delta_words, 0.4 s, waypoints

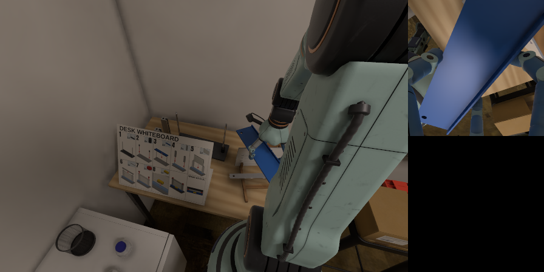R 222 528 389, 0 100 0, 94 0 33, 91, tips 0 -55 148, 44 28 147, -45 28 147. Base. Camera 805, 0 75 66, 100 0 0

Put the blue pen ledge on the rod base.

R left 21 up 37 away 18 ccw 28 close 15t500517499i493490499m507490499 B500500500
